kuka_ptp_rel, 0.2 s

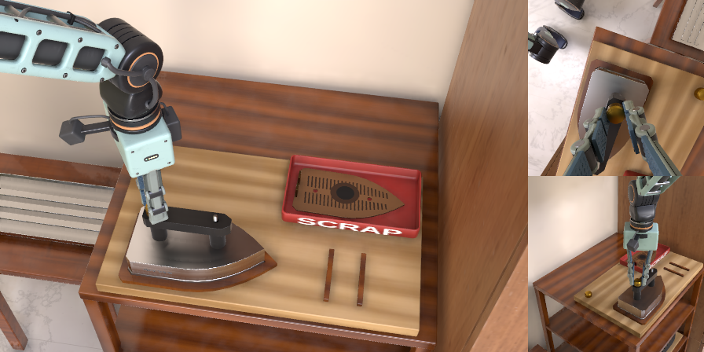R joints -19 26 -29 109 16 49 22, 485 -39 911, 0 0 -100, 64 76 0, 24. Torso joints 308. Base. Camera -1 -439 1751, 56 26 -79, 43 -90 1

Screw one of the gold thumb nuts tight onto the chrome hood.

PTP_REL {A1 -5.17, A2 1.61, A3 -6.70, A4 -0.07, A5 4.26, A6 1.01, A7 21.93}
GRIP(13.3)
